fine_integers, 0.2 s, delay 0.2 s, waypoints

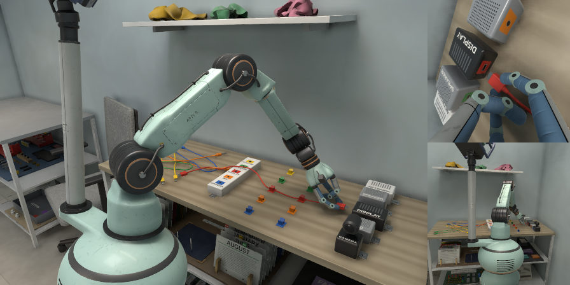R 464 -395 34, 0 -64 -77, 0 77 -64, 24, tips 0 28 102, 15 2 147, -16 2 147. Base. Camera -478 -604 622, 73 57 -37, 60 -80 -3
46358,-39498,3416,-39,29483,-10743,2400,0,2836,10188,1539,194,14681,-1601,197,14669,0,0,0

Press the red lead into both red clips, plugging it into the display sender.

46359,-39497,3423,3,29496,-10737,895,0,2793,10202,-461,-306,13581,499,-303,13519,39,23,-3
